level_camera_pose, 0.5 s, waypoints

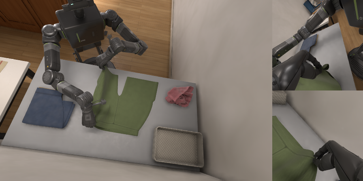R -174 938 128, 0 100 0, 12 0 -99, 0, tips 19 39 123, 22 52 126, 6 48 125, -12 47 121, -28 49 109. L -140 850 529, 0 100 0, 93 0 37, 0, tips 14 -38 125, 22 -50 126, 9 -53 126, -13 -47 122, -28 -49 109. Base. Camera 1039, 11 92 37, 99 -12 0
R456734282500600500512500401000t500500500i500500500m500500500r500500500l500500500 L465713382500600500593500537000t500500500i500500500m500500500r500500500l500500500 B500500500

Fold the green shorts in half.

R457734282t502536480i496475487m499490494 L467711382500600500593500537000t506458476i497524487m496514492
